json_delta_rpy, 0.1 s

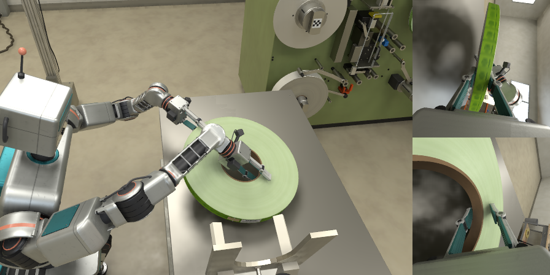R 909 -99 1027, 68 -17 -72, 64 -34 69, 48. L 733 104 1090, 66 -71 -22, 14 -17 97, 30. Camera 562 -918 2045, 12 71 -69, 99 -15 2

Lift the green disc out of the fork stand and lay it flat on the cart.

{"right": {"position": {"x": 2.7, "y": 2.1, "z": -7.2}, "rotation": {"roll": -0.3, "pitch": 0.1, "yaw": 0.8}, "grip": 0.28}, "left": {"position": {"x": -0.1, "y": -0.4, "z": -8.3}, "rotation": {"roll": -0.2, "pitch": 0.0, "yaw": 0.9}, "grip": 0.00}}
